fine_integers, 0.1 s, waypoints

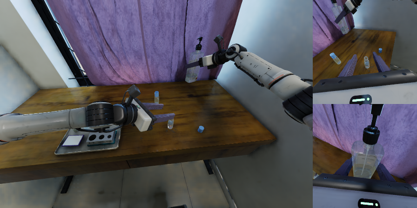R 804 -314 206, 80 34 -50, 39 -92 0, 78. L 462 -82 149, 44 -76 -47, -86 -50 1, 62. Base. Head -6 42. Camera 154 -9 473, 74 -8 -67, -10 -99 0
80416,-31439,20607,-25118,-5110,-14516,7842,46170,-8241,14856,20220,-11512,11989,6230,0,0,0,-1049,7324

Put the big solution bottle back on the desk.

80416,-31439,18805,-25089,-5232,-14455,7331,46070,-8230,12955,20218,-11536,12010,6231,-48,-4,0,-1058,7319
